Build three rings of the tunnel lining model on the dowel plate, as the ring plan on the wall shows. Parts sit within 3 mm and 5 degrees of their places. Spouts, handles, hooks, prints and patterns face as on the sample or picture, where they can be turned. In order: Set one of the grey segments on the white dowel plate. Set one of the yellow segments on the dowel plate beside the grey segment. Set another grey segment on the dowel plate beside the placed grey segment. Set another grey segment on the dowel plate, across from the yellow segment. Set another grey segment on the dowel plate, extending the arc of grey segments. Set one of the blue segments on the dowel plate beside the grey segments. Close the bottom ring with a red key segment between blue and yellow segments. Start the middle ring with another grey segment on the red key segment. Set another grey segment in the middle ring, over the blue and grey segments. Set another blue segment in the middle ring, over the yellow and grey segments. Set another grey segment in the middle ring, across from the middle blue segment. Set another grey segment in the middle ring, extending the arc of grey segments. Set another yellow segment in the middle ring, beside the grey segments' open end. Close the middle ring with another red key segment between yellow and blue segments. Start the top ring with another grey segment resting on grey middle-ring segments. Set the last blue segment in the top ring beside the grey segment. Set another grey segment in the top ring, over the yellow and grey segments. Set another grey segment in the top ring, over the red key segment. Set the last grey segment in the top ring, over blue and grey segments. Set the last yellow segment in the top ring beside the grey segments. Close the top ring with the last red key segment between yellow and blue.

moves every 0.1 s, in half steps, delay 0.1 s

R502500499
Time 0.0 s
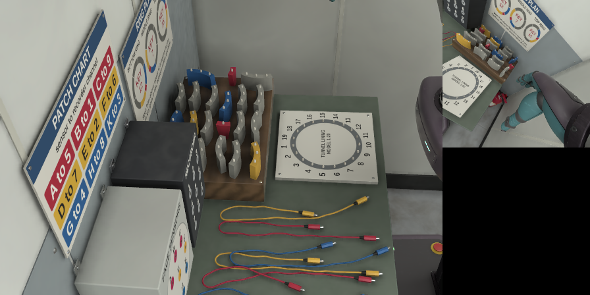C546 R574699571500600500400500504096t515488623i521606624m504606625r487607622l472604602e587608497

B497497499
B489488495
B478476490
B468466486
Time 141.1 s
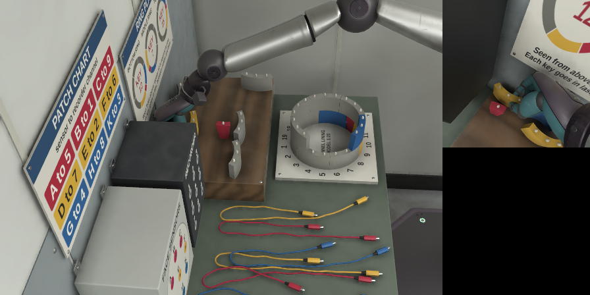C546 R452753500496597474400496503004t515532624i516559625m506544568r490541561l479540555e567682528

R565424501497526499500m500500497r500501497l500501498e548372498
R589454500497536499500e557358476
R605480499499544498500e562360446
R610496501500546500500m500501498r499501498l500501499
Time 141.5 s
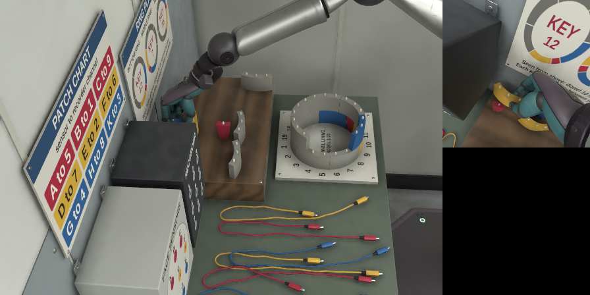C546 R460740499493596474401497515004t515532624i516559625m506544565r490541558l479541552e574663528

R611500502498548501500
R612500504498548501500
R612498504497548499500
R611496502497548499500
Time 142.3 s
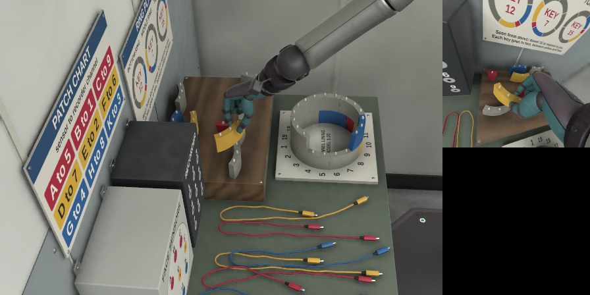C546 R495740500480596480423497563004t515532624i516559625m507545563r490542556l478542551e596634489

R609498499500548500500
R609500499500548500500e570494420
R609500499500548500500e570494434
R611500498500548500500e569494445
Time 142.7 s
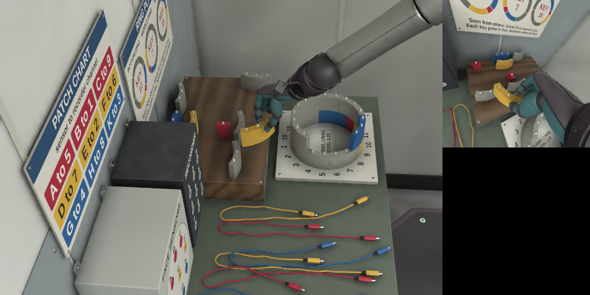C546 R513740500474595485443497582004t515532624i516559625m507545563r490542556l478542551e608632472

R611500498500548500500e566494453
R611502498500548500500e563494461
R611502498500548500500e561494469
R608502497501548502500e558492477
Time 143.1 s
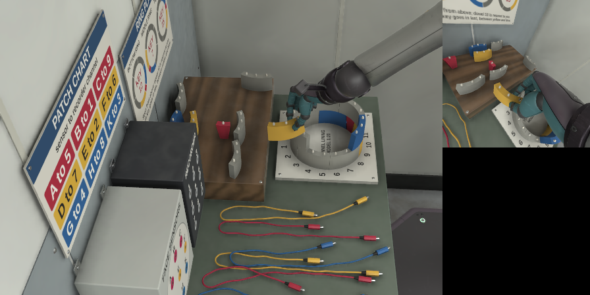C546 R531740500470595492467498594004t515532624i516559625m507545563r490542556l478542551e619631464

R606502498500546500500t502511497r500501500
R599504497502542499500
R580512500502534499500
R555524497502524499500
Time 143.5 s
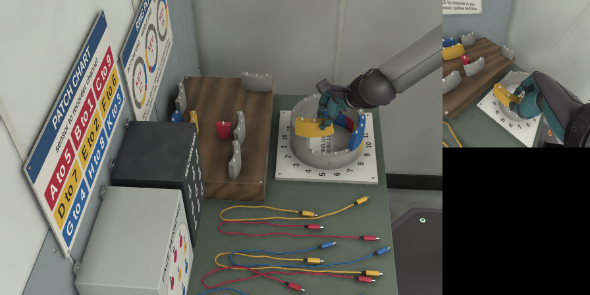C546 R548741500468595500493498600004t515532624i516559625m507545563r490543556l478542551e628629461

R529528499
R513524500
R505516502
hold
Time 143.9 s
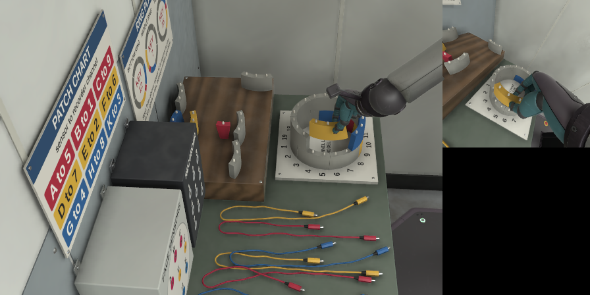C546 R555744499469595504504497600004t515532624i516559625m507545563r490543556l478542551e629631458

hold
hold
hold
R504494503499498503500
R504496504499498507500
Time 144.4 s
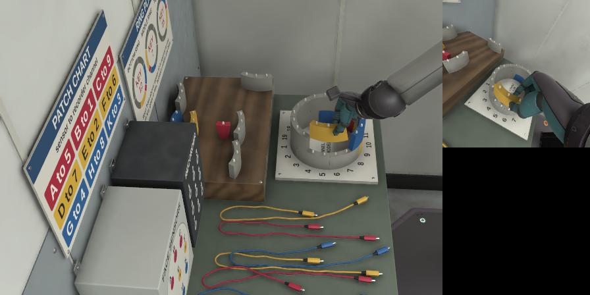C546 R555746499469595504504497600004t515532624i516559625m507545563r490543556l478542551e629632457

R505514506500496509500
R503536505499498507500
R498554505500498504500
R494560505
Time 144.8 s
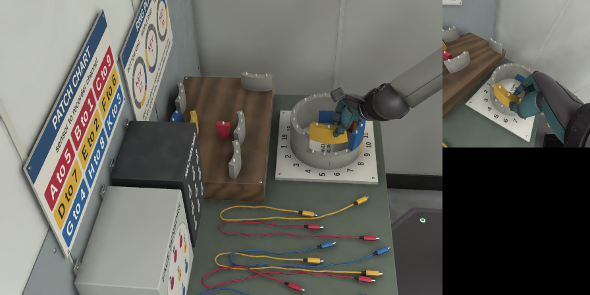C546 R555749500465594503502497600004t515532624i516559625m507545563r490543556l478542551e629633454

R496554504
R497544504
R501534502
R503528501
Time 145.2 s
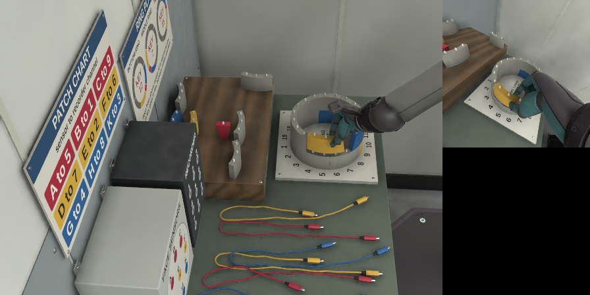C546 R554758500465593503502497600004t515532624i516559625m507545563r490543556l478542551e624641448

R503522501
R503520501
hold
R502512499
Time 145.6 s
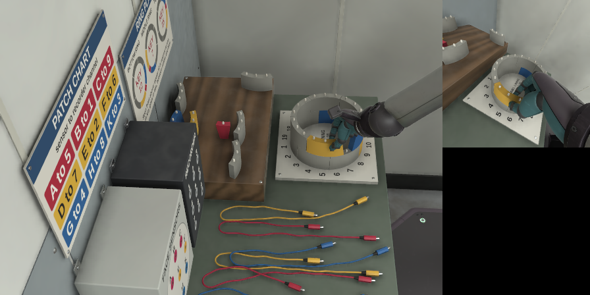C546 R554761500464593503502497600004t516533624i516559625m507545563r490543556l478542551e622644445

R500510500
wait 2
R500506500t500508498i501493498
R500502500t500503499i500498499
R500500500t500499500i500501500
R500498500t500497500i500503500
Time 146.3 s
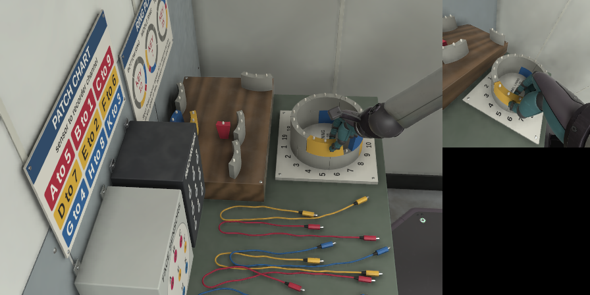C546 R554761500464593503502497600005t517533624i516560625m507545563r490543556l478542551e621645445

R501488502t500495500i500504500
R501476502500498500500
R496460504500492500500t500498500i500503500m500500501
R488452508499484498500t499499500m500501504r500498504l500500503
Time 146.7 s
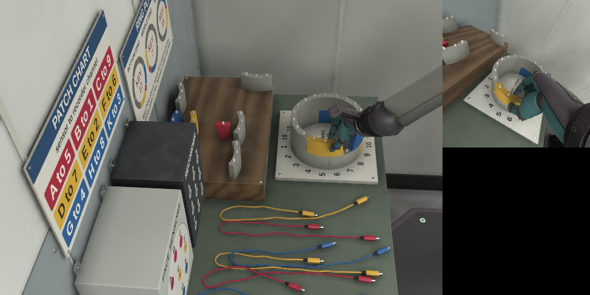C546 R554759500465594503501497600011t517528624i516564625m507545563r490543556l478542551e622644446

R479460511500472496500i500502500m500500505r500499504l501498505
R471474513500462496500m500499508r500498507l500499503e498476528
R464486514500454496500t499499500i499501500l501498504e489490519
R462492514500452496500m500500502r500499505e484496513
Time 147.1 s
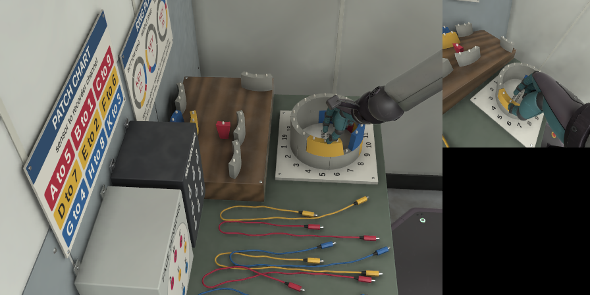C546 R550753501467594497485497599012t516528624i516566625m507544570r490541562l478540555e624638451

R462494514502452495500m500500502r500500502l501499503e479502508
R462494514503452496500r500500502l500500502e476504505
R462494514503452496500
R462494514503452496500m500500502l500500501
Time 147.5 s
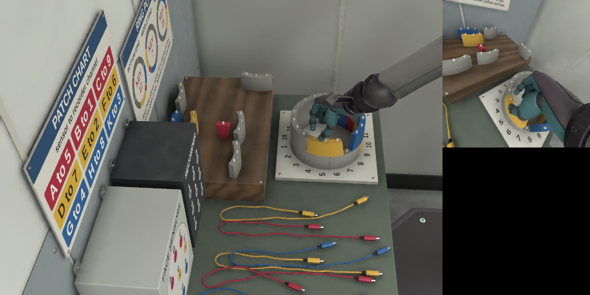C546 R543752503471595490459497591013t515527624i515567625m507544573r490540566l479539559e621638453

R464494514503452496500e470514502
R462492514503452496500e466514504
R462492514503452496500
R462492514504452496500
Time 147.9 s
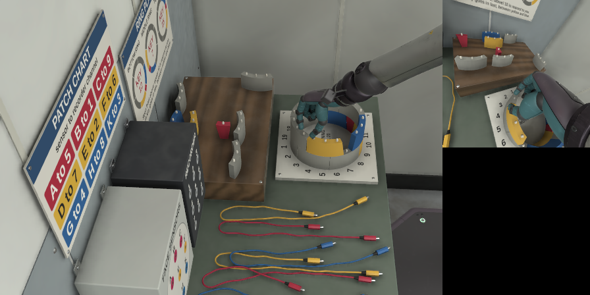C546 R537751505478596484435497576013t515527624i515567625m507544574r490540566l479539559e616640454

R462492513505452497500
R462492513505452497500
R462492513504452498500e453520517
R462492514504452498500
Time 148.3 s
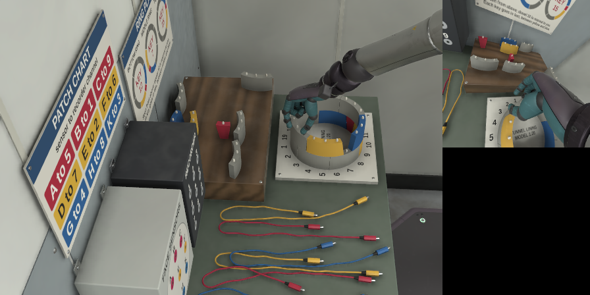C546 R531750507485597482417497555013t515527624i515567625m507544574r490540566l479539559e609642456

R462494514504452498500
R464494514504452500500
R463492512504452500500
R463492512506450499500e453520531
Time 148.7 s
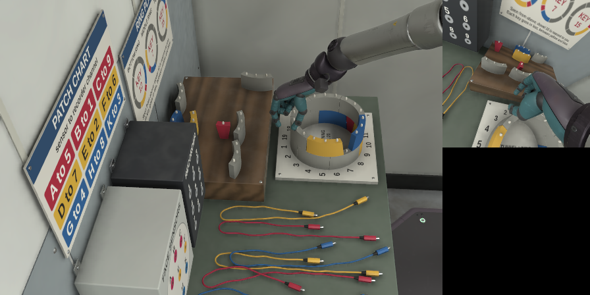C546 R524750509491598481405497530013t515527624i515567625m507544574r490540566l479539559e601644461

R462492513506452499500
R462494513504452500500
R463494512505452502500
R463494512505452502500
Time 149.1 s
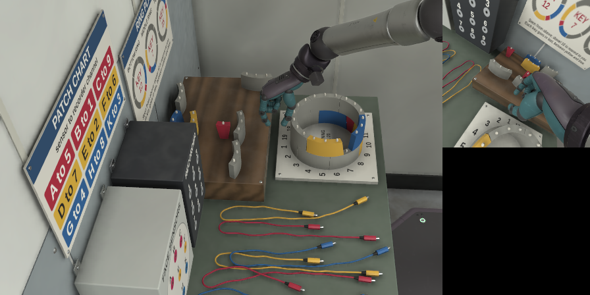C546 R518749510497598483400497503013t515527624i515567625m507544574r490540566l479539559e593647466

R463492512505452502500
R463492512505452502500
R463492512505452502500
R463492512504452503500e459532539
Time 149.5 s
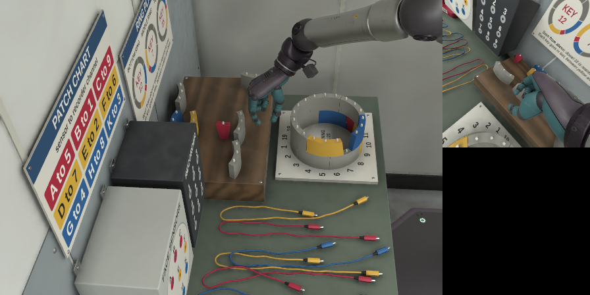C546 R512748512500599486403497475013t515527624i515567625m507544574r490540566l479539559e586651472

R463494512504452503500
R463494512504452504500
R463494512504452504500
R463492512504452504500
